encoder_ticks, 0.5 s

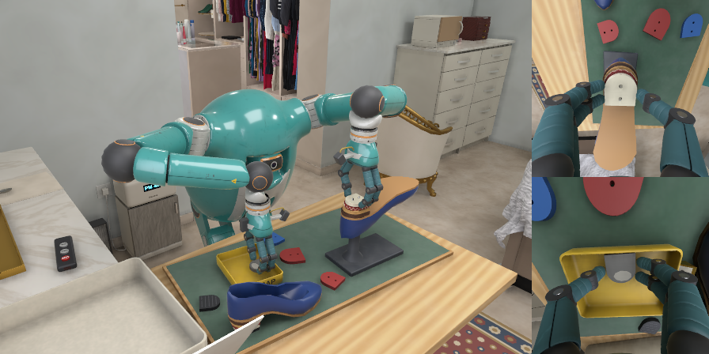R joints 111 80 -81 122 95 -80 71, 443 -219 38, 0 0 -100, 100 -8 0, 43, tips 0 -30 146, 12 30 147, -12 29 147. L joints 132 38 -74 71 -75 101 -116, 547 1 205, -1 0 -100, -100 1 1, 43, tips 0 31 146, 12 -29 147, -12 -29 147. Torso joints 369. Base. Camera 1179 -671 665, -76 49 -41, 54 84 0
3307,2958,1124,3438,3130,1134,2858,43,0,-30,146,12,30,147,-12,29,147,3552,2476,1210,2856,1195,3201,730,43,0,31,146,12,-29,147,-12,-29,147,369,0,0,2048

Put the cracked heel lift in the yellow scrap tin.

3394,2966,1182,3433,3203,1058,2864,60,0,-39,146,12,38,147,-12,39,147,3574,2481,1219,2845,1203,3217,737,26,0,18,142,12,-19,144,-12,-19,145,368,0,0,2048
